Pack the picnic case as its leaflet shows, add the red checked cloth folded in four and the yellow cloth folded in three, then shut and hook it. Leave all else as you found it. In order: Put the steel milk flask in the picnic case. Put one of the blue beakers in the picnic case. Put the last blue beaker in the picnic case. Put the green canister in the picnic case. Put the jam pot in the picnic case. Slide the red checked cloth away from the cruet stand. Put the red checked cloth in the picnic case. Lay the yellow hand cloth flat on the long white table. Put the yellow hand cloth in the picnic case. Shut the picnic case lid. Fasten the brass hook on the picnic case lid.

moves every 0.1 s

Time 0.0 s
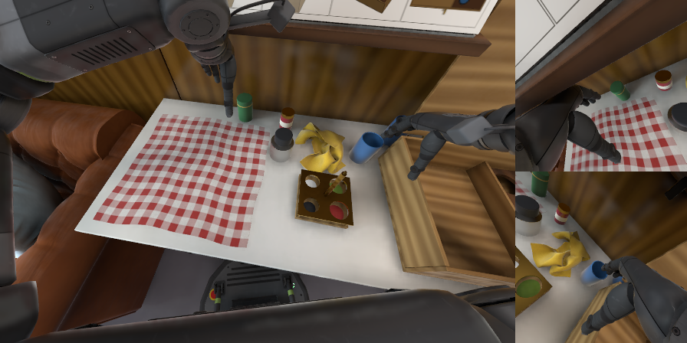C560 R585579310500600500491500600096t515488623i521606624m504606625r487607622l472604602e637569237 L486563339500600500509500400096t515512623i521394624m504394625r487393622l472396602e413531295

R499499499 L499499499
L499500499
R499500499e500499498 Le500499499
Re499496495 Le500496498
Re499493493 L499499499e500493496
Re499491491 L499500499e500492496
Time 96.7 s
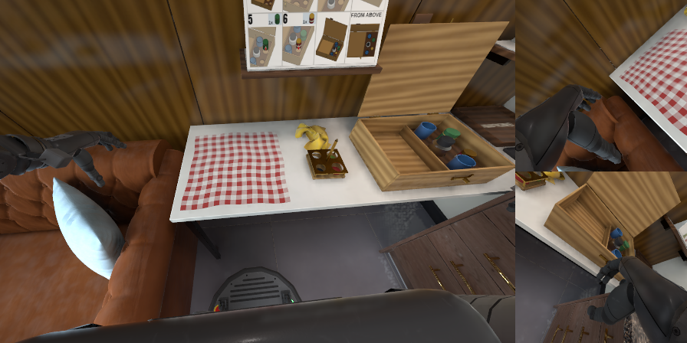C553 R672604292516599506502494600052t515513624i524580626m507580626r490540566l479539560e628553198 L403589326501599517493517402096t515512623i522395624m505394625r487419621l473408607e364550224

Lr502554450l507562471
Lr502526452l505541452
Lr501505473l502514462
Ll500500483
Ll501500498
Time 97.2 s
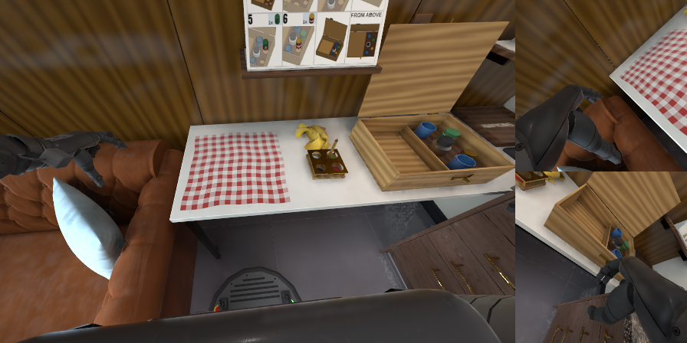C553 R672604292516599506502494600052t515513624i524580626m507580626r490540566l479539560e628553198 L403589326501599517493517402096t515512623i523394624m506394625r490461568l478462562e364550224

R494500503t500501500i500499500m500499500 L503504505t500495501i501509501m500506500r500499498l501499497
R484501508t500509499i499495499m499495499r500500499l500500499 L509510512499499500500t500489501i501514501m500511500
R469504514499499501500t500502500i500497500m500497500r500499500l501500500 L517519522497498500500t500489501i500514500m500512500
R456506520499499502500t500507499i500496499m500496499r500500499 L524528532496497500500t500488500i500511500m500512500
R447507524499499502500t500498500i501500500m500501500r500500501 L528535539496496500500t500487500i500512500m500512500
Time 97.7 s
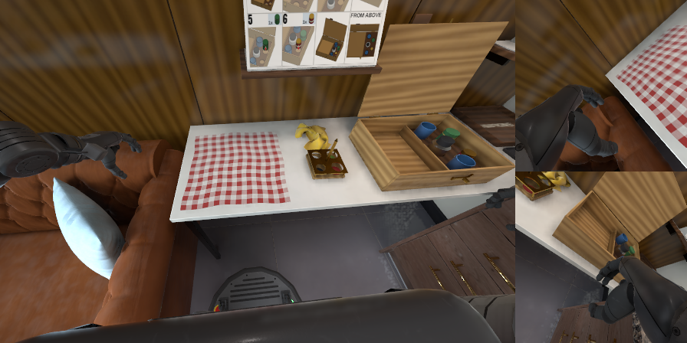C553 R659606297515599505502495600041t515519624i524576625m506576625r490540566l479539559e628551199 L410597335501599513495514401072t515498624i524412625m506409625r490460566l479460559e364551236

R444506525499499502500m500501500e504492507 L530537541496496500500t500487500i500512500m500512500
R444506525t500497501e506496511 L530536541496496500500t500488500i500505500m500512500
R444506525500499502500i500501500e508500516 L530536540496496500500t500496500i500504500m500505500
R444506525500499502500e510501521 L529536541496496500500t500497500m500505500
R444506525499498502500e512504526 L529537541496496500500t500501500i500501500m500501500
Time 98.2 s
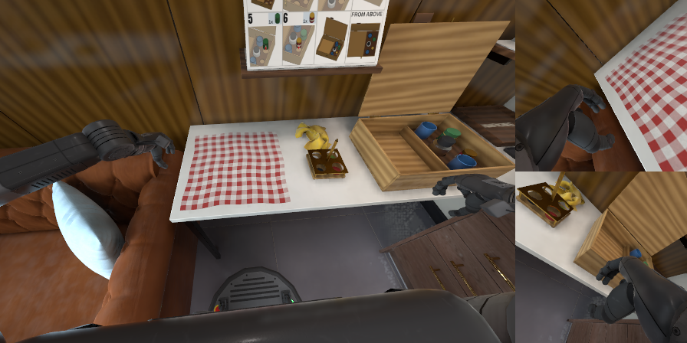C553 R632609308512599505500495600045t515517625i524577625m506577625r490540566l479539560e631548205 L425615353501600506502506400049t515486624i524422625m506422625r490460566l479460559e372558264

R445506526499499502500e513506533 L530537541496495500500t500492499i500504499m500505499r500500499l500500499
R446507527499499502500e514506537 L530537541497495501500t500499500i500501500m501501500r500501500l500501500
R446507527499499502500e513505546 L527533537497496501500t500494500i500503500m500503500r500501500
R446507528499499502500e512506552 L520526529498497500500t500501500i500499500m500499500r500500501
R446508528500499502500 L512516518t500501500i500499500m500499500
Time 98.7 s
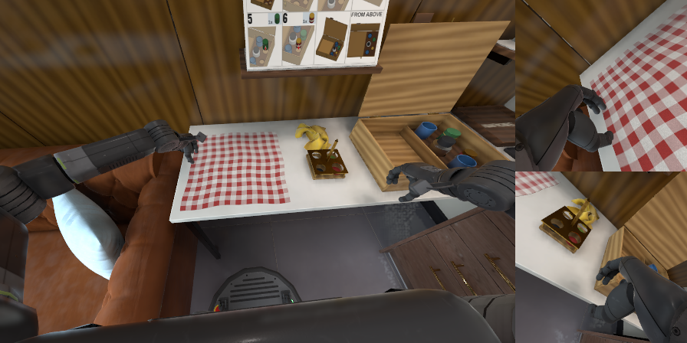C553 R606613321509600503498497600045t515517625i524577625m506577625r490540566l479539560e637551223 L437631370500600500508500400042t515481624i524425625m506424625r490460566l479461560e388566284

R445508528500499502500 L505508508500499500500
R445507528500498502500
R446508527
R447508527500498501500
R446509527499499502500
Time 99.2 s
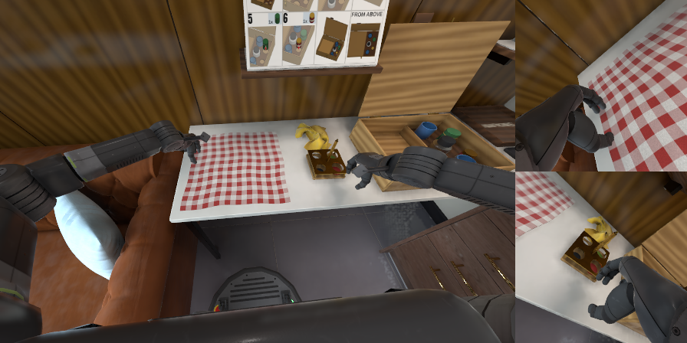C553 R581618335507600502495498600045t515517625i524577625m506577625r490540566l479539560e638552255 L439632371500600500509500400045t515483624i524423625m506423625r490460566l479461560e391568286

R447508529499499502500
R447508530500499502500e475501564
R449507531500498501500
R451507533
R452508535500499501500
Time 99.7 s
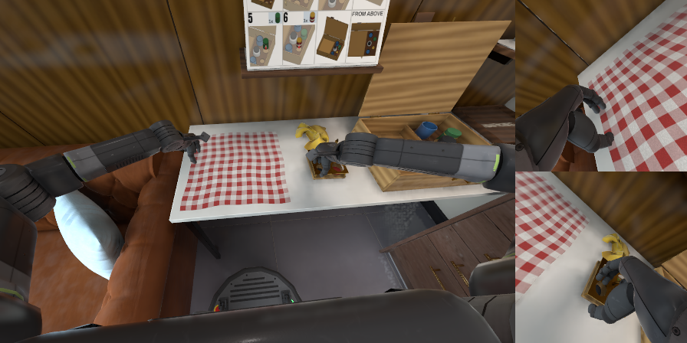C553 R556622350504600501494499600045t515517625i524577625m506577625r490540566l479539560e625553285 L439632371500600500509500400045t515483624i524423625m506423625r490460566l479461560e391568286

R454509536500499502500
R454509537
R455511537500499502500
R455512538500499502500e453508536
R456513538500499502500
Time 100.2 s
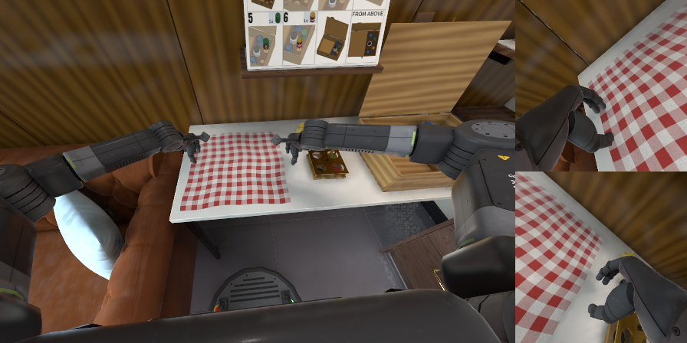C553 R534628368502600500492500600045t515517625i524577625m506577625r490540566l479539560e605557305 L439632371500600500509500400045t515483624i524423625m506423625r490460566l479461560e391568286

R461511534
R469510527
R481505517501500501500
R492502507
hold
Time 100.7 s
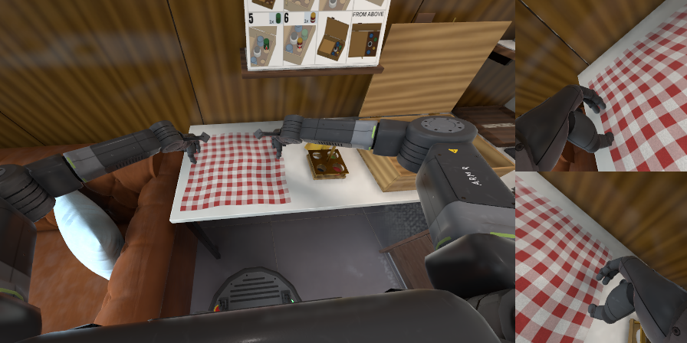C553 R523632378500600500492500600045t515517625i524577625m506577625r490540566l479539560e590561313 L439632370500600500509500400045t515483624i524423625m506423625r490460566l479461560e391568286

hold
hold
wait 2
L500499499
R501499498 L499499499
hold
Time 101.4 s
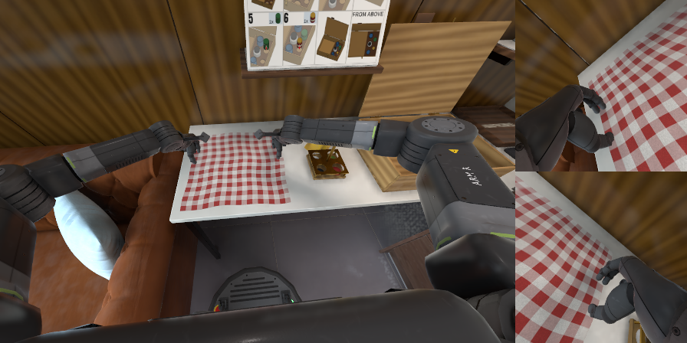C553 R523632378500600500492500600045t515517625i524577625m506577625r490540566l479539560e590561313 L438632370500600500509500400045t515483624i524423625m506423625r490460566l479461560e391568286

R501499498
hold
hold
R501503499 L500502499
R501507499 L500507499
R500513499 L501513499
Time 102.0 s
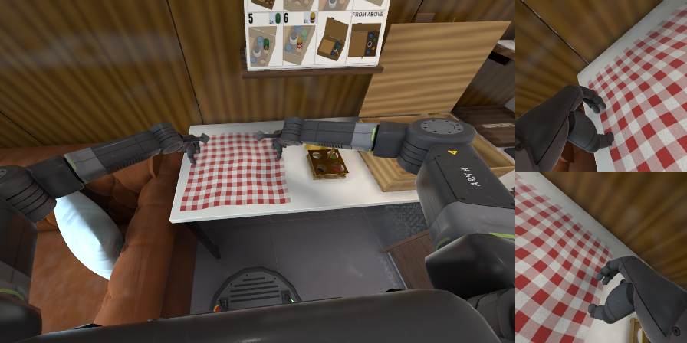C553 R523634378500600500492500600045t515517625i524577625m506577625r490540566l479539560e590562313 L438634371500600500509500400045t515483624i524423625m506423625r490460566l479461560e391568286

R500516499 L501516499
R500517499e495507501 L501517499e504505502
R501515499 L500515499
R500510499 L501510499
R500506499 L500506499
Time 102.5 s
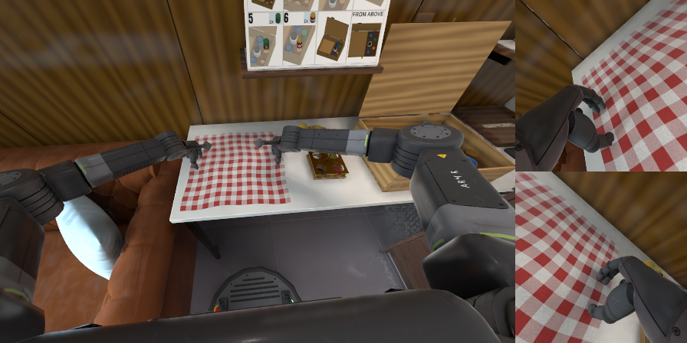C553 R523641378500600500492500600045t515517625i524577625m506577625r490540566l479539560e589565313 L438641370500600500509500400045t515483624i524423625m506423625r490460566l479461560e393571286

hold
R501500499
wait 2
L501500499
R501501499 L501501499
R500502499 L500503499
L500503499
Rt499501499 Lm500499500
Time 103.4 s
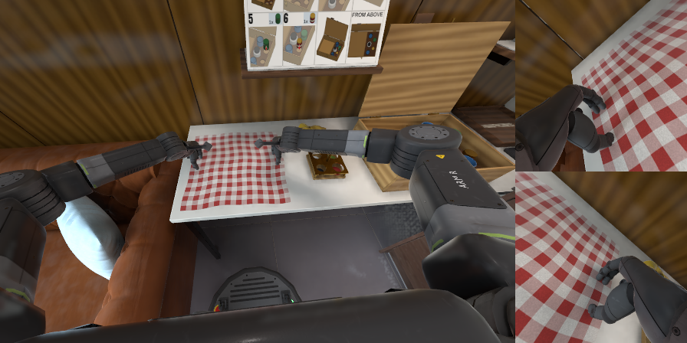C553 R523641378500600500492500600045t515517625i524577625m506577625r490540566l479539560e588566313 L438642371500600500509500400045t515483624i524424625m506424625r490460566l479461560e393572287

Lm500499501
R501503499 Lt500500501
Rm500500501 Lm500498501
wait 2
Rt500504501i500496501m500496501 Lt500494500i500505500m500505500
hold
Ri500495500m500495500 Lm500505500
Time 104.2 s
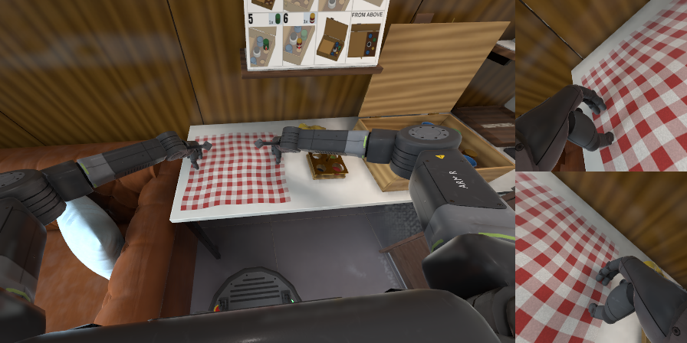C553 R523641378500600501492499600041t515518624i524575626m506574625r490540566l479539560e588566313 L438641371500600500509500400040t515482625i524427625m506427625r490460566l479461560e393571287

Rt500505500i500493500m500495500 L500503499t500493499i500504500m500505500
R501503499t500505500i500493500m500495500 Li500504500m500505500
Rt500505500i500494500m500495500 Li500504500m500505500
R501502499t500505500i499493500m500495500 Lt500496500i500504500m500505500
Rt500506500i500493500m500495500 Lt500496500i500504500m500505500
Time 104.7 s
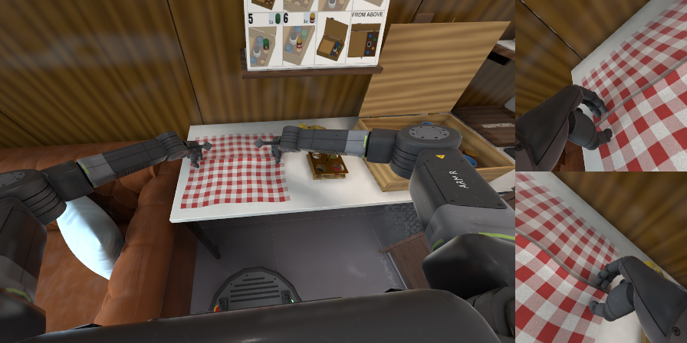C553 R523641378500600500492500600029t515523625i524566626m506567625r490540566l479539560e588566313 L438641371500600500509500400028t514476624i524433625m506434625r490460566l479461560e393572287

Rt500506500i500493500m500495500 Li500504500m500505500
Rt500506500i500493500m500495500 Lt501495500i500504500m500505500
Rt500506499i500493499m500495500 Li500504500m500505500
R500503499t500506499i500493499m500495500 Lt501495500i500504500m500505500
Rt500506500i500493500m500495500 Lt500495500i500504500m500505500
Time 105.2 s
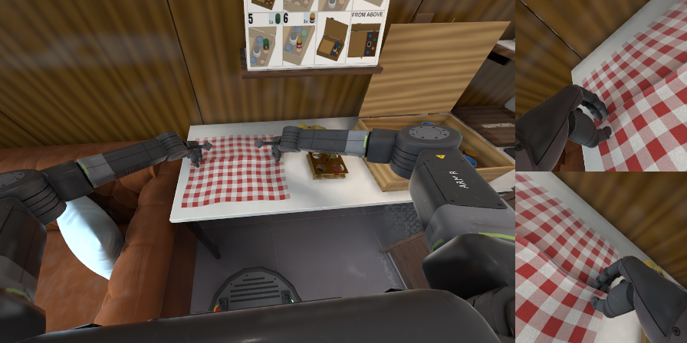C553 R523641378500600500492500600011t515531624i524555625m506558625r490540566l479539560e588566313 L438641371500600500509500400016t515472624i524440625m506441625r490460566l479461560e393571287

Rm500495500 Lt500495500i500504500m500505500
Rt500505500i500494499m500495500 Lt500495500i500504500m500505500
Rt500507499i499495498m500495500 Lt500495500i500504500m500505500
Rt500507500m500495500 L499504499t500494500i500504500m500505500
R501502499t500502500i499497499m500494500 Lt500494500i500505500m500505500
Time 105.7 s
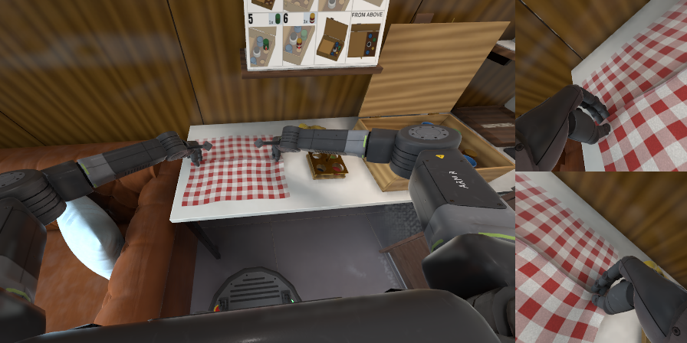C553 R523641378500600500492500600001t515534625i524549625m507552626r490540566l479539560e588566313 L438641371500600500509500400004t515466625i524446625m506448626r490460566l479461560e393572287

Rt501509497i499497499m499496498r500500499 L499503499t500493500i500505500m500505500
R501503499t503525490i496489495m498489494r500500497l500500498 Lt500498499i500505499
Rt505539481i494483491m498484489 Lt500496499m500502499
Rt506542478i493481490m499482488r500500497l500500497 Lt502480493i497508497m499509495r500500498l500499499
Rm500483489r500500497 Lt503465486i495514494m498514491r500500497l501500497
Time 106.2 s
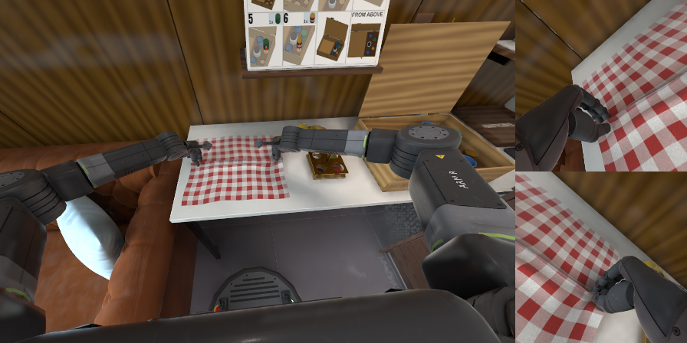C553 R523641378500600500492500600000t515538625i524548625m505548625r490540563l479539557e588566313 L438641371500600500509500400000t515465625i524450625m507452626r490460566l479461559e393571287

Rr500500497l501500498 Lt505456477i494519491m497519487r500500497
R501503499r500500497l501501498 L499503498r500500497l501500497
Rr500500497l501501498 Li496519490r500500497
Rl500500498 Lr500500497l501500498
Rr500501497l500500498 Li495518491r500500497l500500498
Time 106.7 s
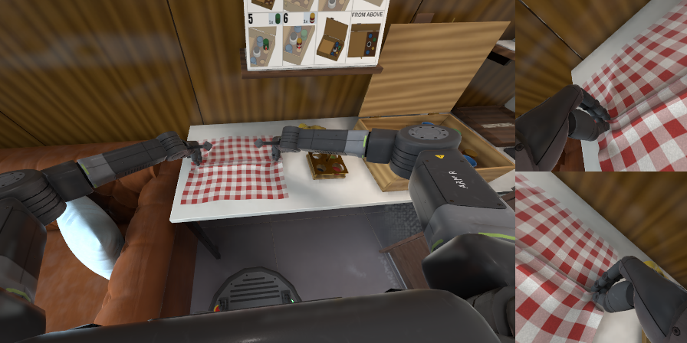C553 R523641378500600500492500600000t516538625i525548625m506548625r490540559l479540554e588566313 L439641371500600500509500400000t515463625i523451625m506452626r490460561l479461555e393572287

Rl500500498 Ll500500498
Lr500499497l500500498
Rr500501499l500501499 Ll500499498
R501502498l500501499 L499502498
R501497498r499501499 L499497498r499499499
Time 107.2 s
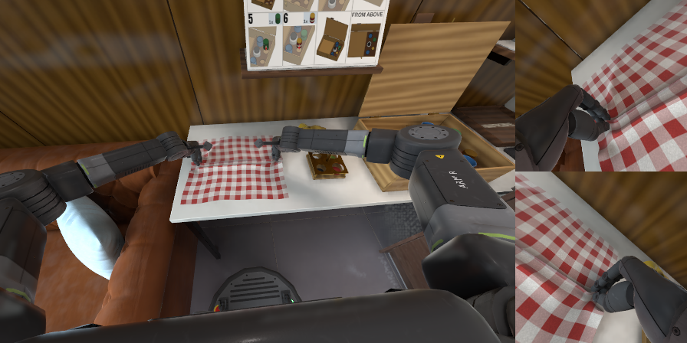C553 R523641378500600500492500600000t516538625i525548625m506548625r490541557l479541552e588566313 L439641371500600500509500400000t514463625i523451625m506452626r490459557l479460552e393572287

R502490497r499501499l500501499 L499490497l500499499
R502477497 L499477496r500499499
R502465496r500501499 L500466495r500499499l500499499
R502457497 L500458496
R501453499r500501500e506475500 L499453498r500498499e494477500
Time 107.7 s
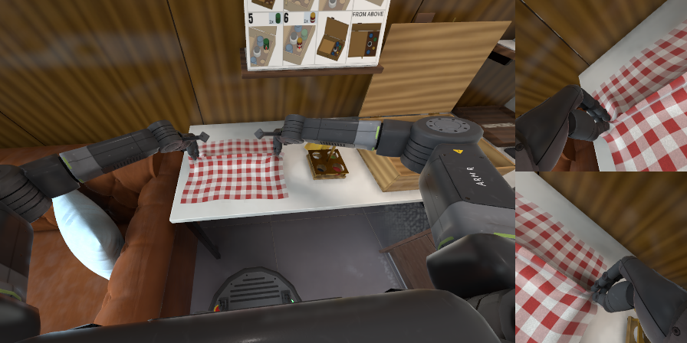C553 R523628377500600501492499600000t516538625i525548625m506548625r490543556l478542551e591561312 L439628369500600500509500400000t515463625i523451625m506452626r490458556l478459551e390567285

R501449503499499500500e505471500 L499448501
R500446505e503471500 L499445504
R500444506e501473500 L499443505
R500442506e498473501 L499442505
R501444506e498474500 L499444504
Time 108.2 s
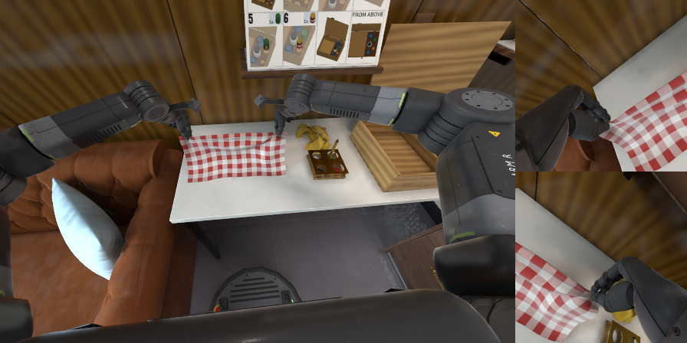C553 R523602379500600500491500600000t516538625i525548625m506548625r490543556l478542551e593547312 L438602371500600500509500400000t515463625i523451625m506452626r490457556l478459551e389555286

R500449505e498478499 L499449504499499500500
R500459504e496482500 L499458504
R500473502 L499472502
R501487501 L500486500
hold
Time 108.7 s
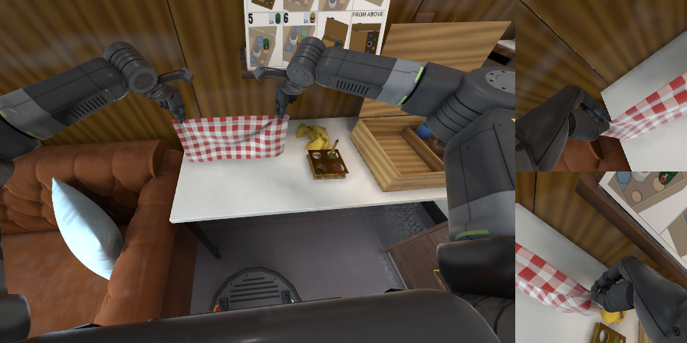C553 R523588381500600499491500600000t516538625i525548625m506548625r490543556l478542551e592540312 L438588373500600500510500400000t515462625i523451625m506452626r490457556l478459551e390548287

hold
hold
hold
R502504495 L500504496
R502509491 L501510491
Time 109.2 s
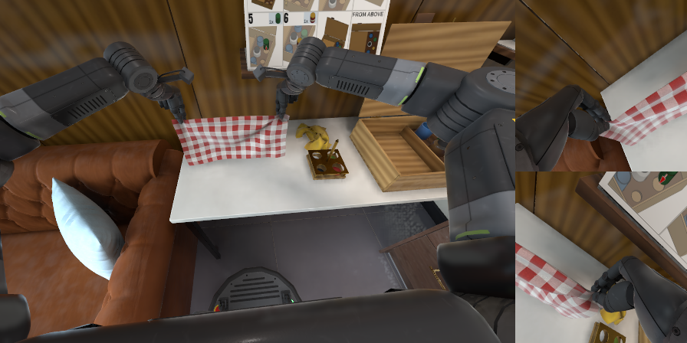C553 R523589380500600499491501600000t516538625i525548625m506548625r490543556l478542551e592540312 L438589372500600500510500400000t515462625i523451625m506452626r490457556l478459551e390548287

R503519484 L501519483
R503525478 L502525477
R503532471 L502531472
R504533468 L502533469
R504534466e514513493 L502534466
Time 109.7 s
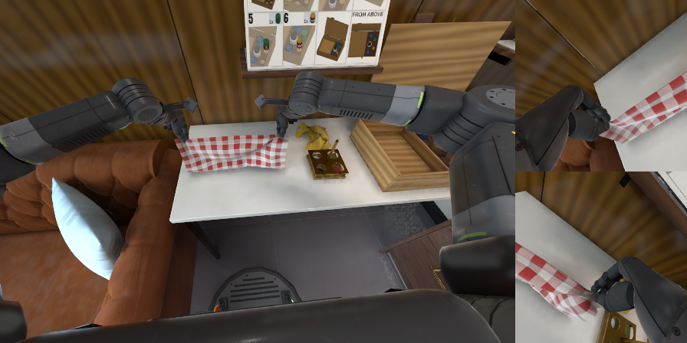C553 R524602369500600500491500600000t516538625i525548625m506548625r490543556l478542551e597545310 L439602361500600500510500400000t515462625i523451625m506452625r490457556l478459551e385553282

R504534464e513513493 L503534464
R504534464e513514493 L503534463
R505535462e512516493 L503535462
R505534463 L503534462
R505533462 L504534462e491512484
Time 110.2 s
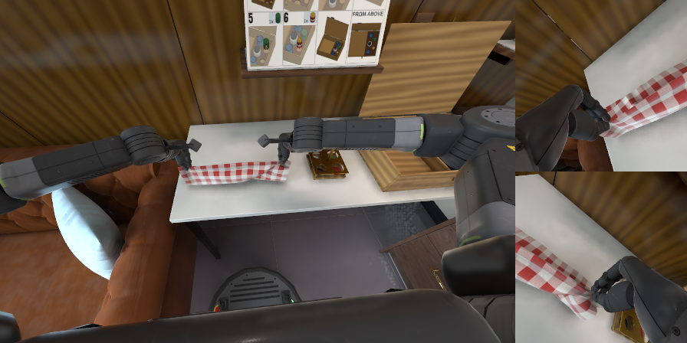C553 R526618352500600500491500600000t516538625i525548625m506548625r490543556l478542551e603552307 L441618344500600500510500400000t515462625i523451625m506452625r490457556l478459551e379560274

R504533463 L504533463e492512485
R504533463 L503533463e493513485
R504531465 L503531465e494514486
R504528467 L503528466e495513487
R504523470 L503523470e496512488
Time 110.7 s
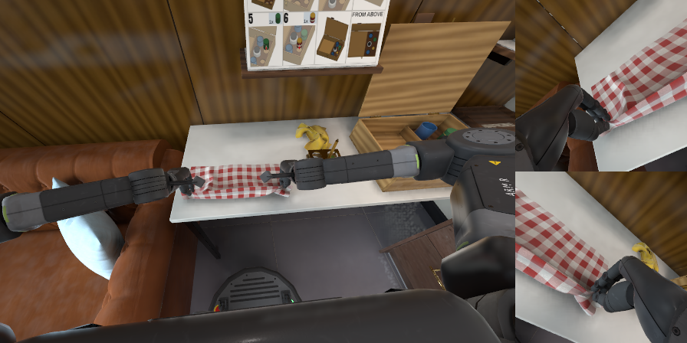C553 R527632336500600500491500600000t516538625i525548625m506548625r490543556l478542551e606561304 L443632327500600500510500400000t515462625i523451625m506452625r490457556l478459551e376566267

R504520473 L502519473e497509490
R503514479 L502514479
R502510485 L501510485
R501504493 L500505492
hold
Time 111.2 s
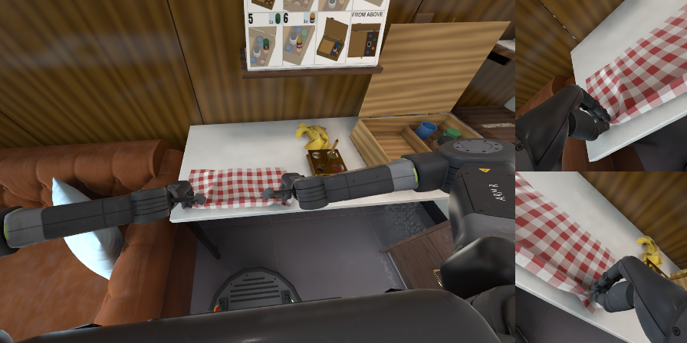C553 R528638328500600500491500600000t516538625i525548625m506548625r490543556l478542551e606566303 L443638320500600500510500400000t515462625i523451625m506452625r490457556l478459551e375569264

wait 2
Rt504535482i494484493m499486491l500500501 Lt505463481i496515493m498516490r500500501l500500501
Rt502517492i498498498m500500496r500498503 Lt503482492i499500499m500502496r500501502l500500503
Rt500494499i500515501m501515500r500499505l501498504 Lt501505498i501486500m500484500r500502505l501502507
Rt500486500i500519500m501520501r500498506l501497507 Lt500513499i502481500m500480500r500503508l501502504
Rt499482501i500519500m500519502 Lt499517500i501482499m499480500
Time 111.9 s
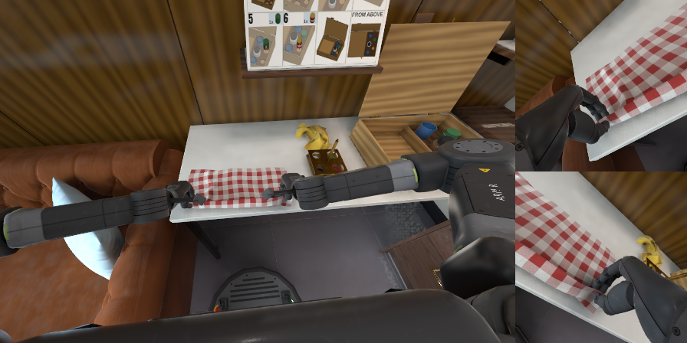C553 R528638328500600500491500600010t516535623i524560626m507561624r490541561l479540555e606566303 L443638320500600500510500400011t516465623i523440625m506439625r490459561l479460556e375569264

Rt499488501i499511500m500510501r500500502 Lt499512501i500490500m500490500r500501505l500500502
Rt500496500i500503500m500502500r500500502l500500502 Lt500504501i500497500m500498500l500500503
Rr500500502 Ll500500502
Rt500501500r500500502 Li500501500l500500502
Rr500500502 Lt500499500
hold
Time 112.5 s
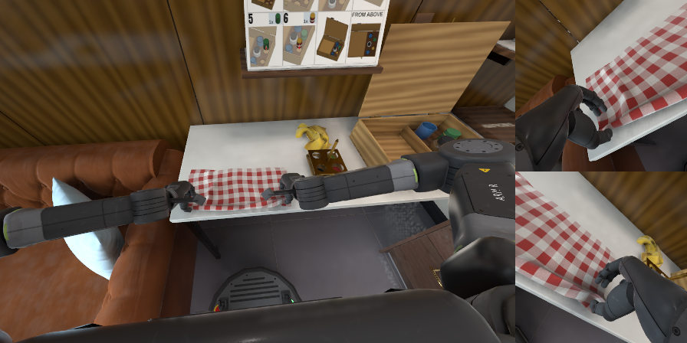C553 R528638328500600500491500600030t515524624i524570626m506570625r490541566l478539559e606566303 L443638320500600500510500400031t515476625i524431625m506430625r490460566l478461560e375570264

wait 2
L501498500
R500494499 L501494500
R500487499 L501488500
R500479500 L501480499
R500473501500499500500 L501474499500501500500
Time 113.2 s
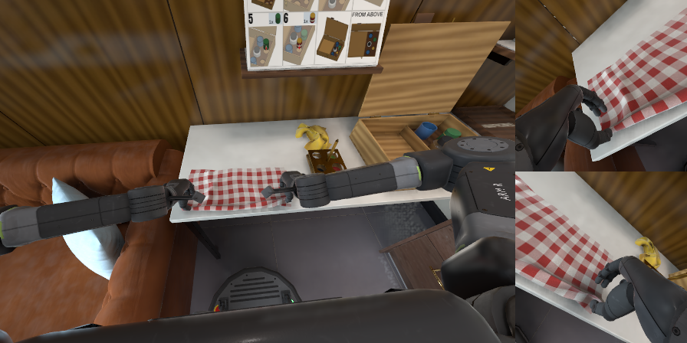C553 R528634328500600500491500600030t515524624i524569626m506570625r490541566l478539559e607564303 L443634320500600500510500400030t515476624i524431625m506430625r490460566l478461560e375568264

R497473503500496500500t500494500i500505500m500505500 L504473500500504500500t500506500i500494500m500494500
R492479505500492500500t500492500i500507500m500507500 L508479501500508500500t500507500i500493500m500493500
R486489508500488500500e495489505 L513488502500513500500
R480496512500484500500t500497500e493492507 L517495503500518500500t500503500
R478500513500482500500e491493508 L520500503500520500500i500499500m500499500
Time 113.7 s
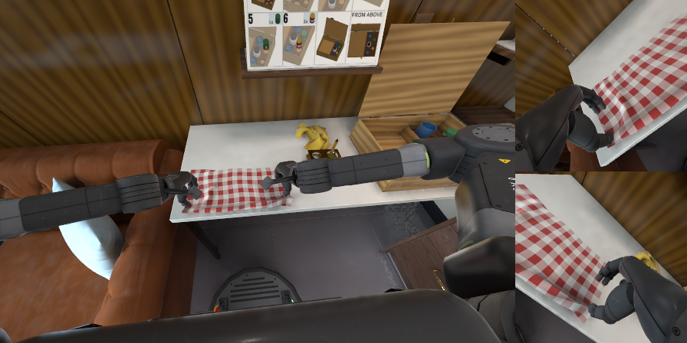C553 R523626331500600500476501597044t515517624i524576626m506576625r490541566l478539559e606558304 L448626321500600500494500400044t515482624i524424625m506424625r490460566l478461560e374564265

R478502514500481500500 L520503503500521500500
R478502513500480501500 L521503502500521500500e503497508
R477502514500480501500 L520502502501521500500e504495509
R477502513501480501500 L521502502501521500500
R478503513501481500500 L521502502500521499500
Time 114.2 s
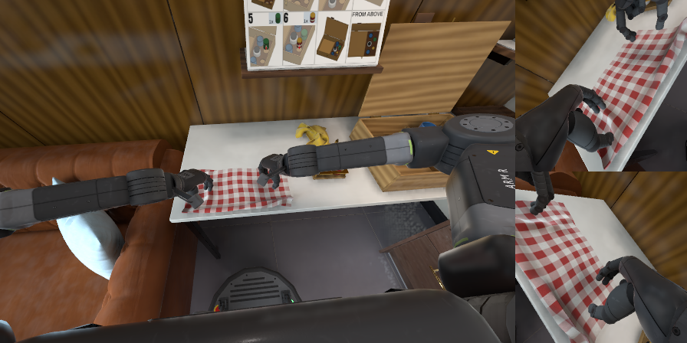C553 R512627338500600499446501584045t515517624i524576626m506576625r490541566l478539559e601556308 L457627322499600500460500408045t515483625i524423625m506423625r490460566l478461560e376563269

R478503513500481500500 L520502503500521499500
R478502513500481500500 L520502502500521500500
R478502513500481501500e479489511 L520502502500521500500
R478502513500480501500e478488511 L521502502500521500500
R478502513500480501500 L520502502500520500500
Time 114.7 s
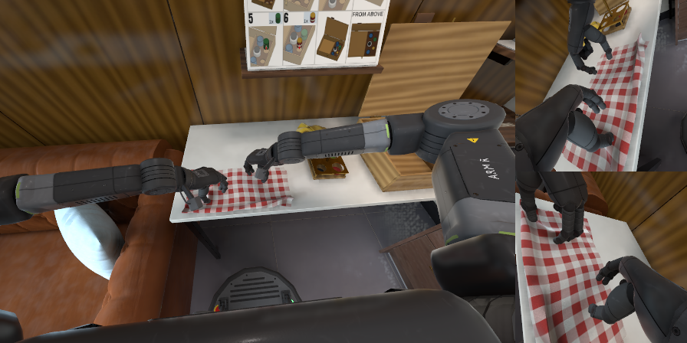C553 R501629345500600499422501563045t515517624i524576626m506576625r490541566l478539559e591552313 L467629324500600500430500428045t515483625i524423625m506423625r490460566l478461560e381561276

R478502513501481500500 L520502502500520500500
R478501513501481500500 L520502502500521499500
R478502514501481500500 L521502503500521499500
R477502514500480501500 L521502502500521500500
R477502513500480501500 L521501502501521500500
